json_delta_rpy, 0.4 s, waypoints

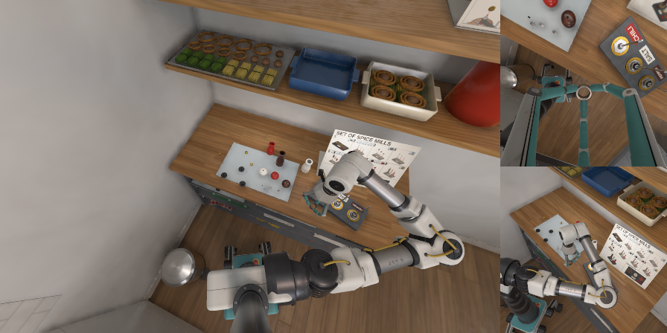R 281 -321 208, 0 0 -100, -49 -87 0, 28, tips 0 -20 199, 18 11 199, -18 11 199. Base. Camera 67 -16 1010, 48 -4 -87, -10 -100 -1

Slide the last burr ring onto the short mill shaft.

{"arm": {"position": {"x": 96.1, "y": -114.8, "z": -11.0}, "grip": 0.07, "thumb": {"thumb_x": 0.0, "thumb_y": 13.6, "thumb_z": -4.2}, "index": {"index_x": -18.8, "index_y": -10.2, "index_z": -7.0}, "middle": {"middle_x": 17.3, "middle_y": -10.2, "middle_z": -6.2}}, "base": {"forward": -0.1, "left": 0.1, "turn_left": 0.0}}
